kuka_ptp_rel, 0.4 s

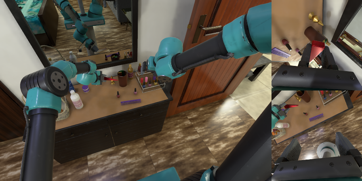R joints -5 7 136 -66 18 -102, 520 -269 427, 49 6 -87, -24 -95 -21, 94. L joints -12 70 61 41 18 31, 839 -36 174, 50 -58 -64, 64 -25 72, 30. Camera 45 -25 868, 64 -21 -74, -31 -95 0

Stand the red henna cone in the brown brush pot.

L: PTP_REL {A1 -4.57, A2 -2.26, A3 2.08, A4 10.96, A5 -11.77, A6 -31.45}
L: GRIP(27.4)
